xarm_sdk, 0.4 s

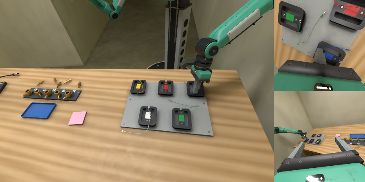R 574 -233 405, 40 90 -15, 90 -42 -15, 110. L 529 553 52, 26 10 -96, -66 -70 -25, 0. Camera 1005 723 586, -40 -55 -74, -71 70 -13
right.set_servo_cartesian([574.5, -232.7, 405.0, -136.5, -77.7, 22.1])
right.set_gripper_position(850)
left.set_servo_cartesian([529.0, 553.2, 51.6, -165.3, -6.8, -45.1])
left.set_gripper_position(0)

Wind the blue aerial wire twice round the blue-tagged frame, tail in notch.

right.set_servo_cartesian([575.0, -232.4, 404.7, -136.4, -77.6, 22.1])
left.set_servo_cartesian([536.7, 558.3, 55.6, -169.6, -17.0, -35.4])
